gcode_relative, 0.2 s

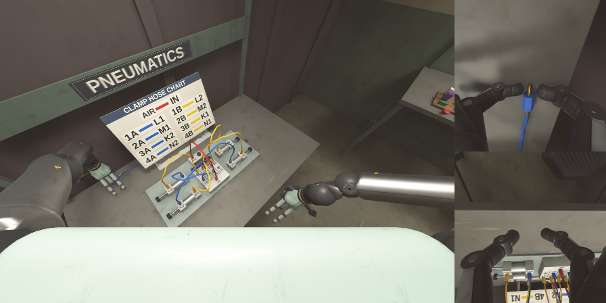R 317 -247 106, 18 27 -94, -77 64 4, 29, tips 0 -24 145, 23 102 129, 0 22 147, -23 103 129. L 455 645 4, -6 -4 -100, 71 70 -7, 15, tips 0 17 129, 23 -102 129, 0 -16 131, -23 -101 130. Base. Head 0 57. Camera 124 1 817, 54 0 -84, 0 -100 0

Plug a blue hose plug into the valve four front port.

T1 G91 G1 X0.0 Y0.0 Z0.0 A0.0 B0.0 C0.0 S29.2
T2 G91 G1 X0.0 Y0.0 Z0.0 A0.0 B0.0 C0.0 S15.2
